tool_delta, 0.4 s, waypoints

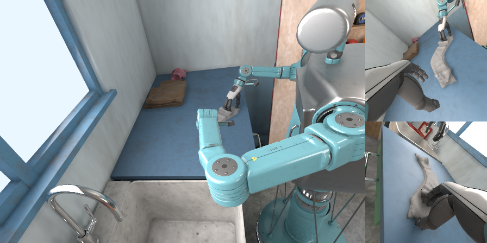R 171 767 1059, -6 100 -3, -82 -7 -57, 43, tips 15 17 124, 21 75 125, 4 75 125. L -3 646 698, 0 100 3, 22 3 -98, 63, tips 15 -8 124, 21 -86 125, 4 -86 125. Base. Camera 1634, -11 61 79, 99 17 0

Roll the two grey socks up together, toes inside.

R500506502498501500478t500505500i500495500m500495500 L500500500500500500499t500500500i500499500m500500500 B500500500
